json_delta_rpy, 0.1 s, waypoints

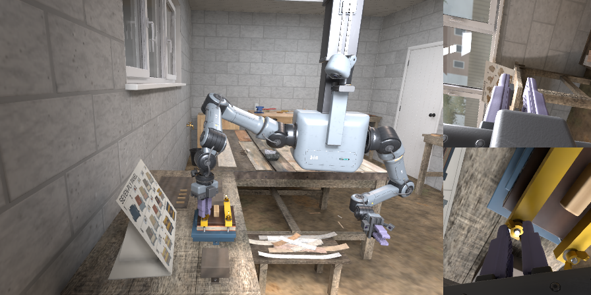R 420 -525 117, 0 0 -100, -77 64 0, 16. L 327 172 19, 100 -1 -1, -1 -1 -100, 20. Base. Camera 1318 -353 597, -96 -12 -24, -13 99 3

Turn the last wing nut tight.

{"right": {"position": {"x": 0.4, "y": -0.3, "z": 0.4}, "rotation": {"roll": 0.0, "pitch": 0.0, "yaw": -33.0}, "grip": 0.16}, "left": {"position": {"x": 0.0, "y": -0.1, "z": 0.0}, "rotation": {"roll": 0.0, "pitch": -0.2, "yaw": -0.1}}, "base": {"forward": -0.1, "left": 0.0, "turn_left": 0.0}}
